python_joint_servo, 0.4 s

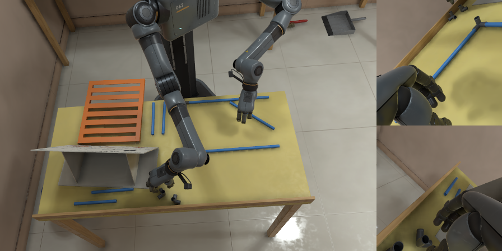R joints 47 12 26 46 -42 -99 95, 606 -491 862, 0 1 -100, -40 -92 -1, 34, tips 17 21 124, 26 72 125, 6 72 125, -13 40 67. L joints 54 46 -77 112 36 -50 43, 519 -23 844, 2 2 -100, -69 72 0, 29, tips 17 -24 124, 26 -69 124, 6 -69 124, -13 -40 66. Torso joints 653. Base. Camera 1050 -575 2051, -45 23 -86, 55 83 -6
right.servo_j([0.822, 0.210, 0.454, 0.807, -0.732, -1.723, 1.661])
right.gripper.move(0.034)
right.move_thumb(0.017, 0.021, 0.124)
right.move_index(0.026, 0.072, 0.125)
right.move_middle(0.006, 0.072, 0.125)
right.move_ring(-0.013, 0.040, 0.067)
left.servo_j([0.934, 0.799, -1.350, 1.959, 0.624, -0.876, 0.757])
left.gripper.move(0.029)
left.move_thumb(0.017, -0.024, 0.124)
left.move_index(0.026, -0.069, 0.124)
left.move_middle(0.006, -0.069, 0.124)
left.move_ring(-0.013, -0.040, 0.066)
torso.move(0.653)
base.move(0.000, 0.000, 0.000)

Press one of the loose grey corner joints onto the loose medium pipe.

right.servo_j([0.822, 0.210, 0.454, 0.808, -0.732, -1.724, 1.660])
right.gripper.move(0.035)
right.move_thumb(0.016, 0.021, 0.124)
left.servo_j([1.004, 0.953, -1.411, 2.042, 0.885, -0.697, 0.420])
left.gripper.move(0.030)
left.move_index(0.026, -0.070, 0.124)
